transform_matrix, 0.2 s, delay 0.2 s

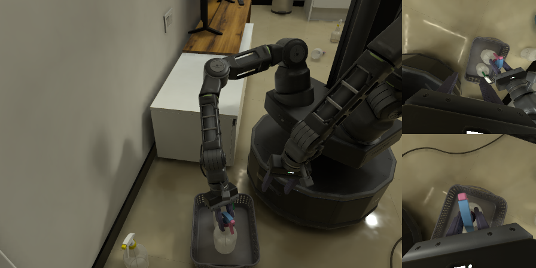R 549 60 185, 2 34 -94, 100 -9 -1, 30. L 414 130 360, 1 -22 -98, 80 -59 14, 62. Camera 927 495 1072, -42 -65 -64, -83 55 -2
right matrix: 0.085 0.996 0.022 0.549 0.936 -0.087 0.340 0.060 0.341 -0.008 -0.940 0.185; gripper: 0.030
left matrix: 0.601 0.799 0.006 0.414 0.781 -0.585 -0.218 0.130 -0.171 0.136 -0.976 0.360; gripper: 0.062

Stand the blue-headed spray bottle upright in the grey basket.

right matrix: 0.081 0.996 0.032 0.549 0.935 -0.087 0.342 0.059 0.344 0.002 -0.939 0.153; gripper: 0.066
left matrix: 0.601 0.799 0.006 0.414 0.781 -0.585 -0.217 0.129 -0.170 0.135 -0.976 0.360
